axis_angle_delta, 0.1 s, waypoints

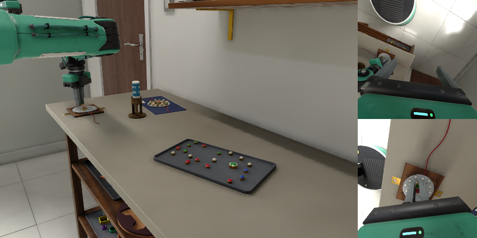R 568 181 838, 0 0 -100, 96 27 0, 11. L 427 391 1112, 0 0 -100, 0 100 0, 110. Base. Camera -57 -948 1174, 70 64 -32, 67 -74 0

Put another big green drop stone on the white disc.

right position: -0.1 -0.1 0.0; rotation: -0.22 0.23 -0.95 0.1; gripper: 0.9
left position: 0.0 0.0 0.0; rotation: 0.72 -0.69 -0.02 0.1
base: 0.0 0.0 0.0
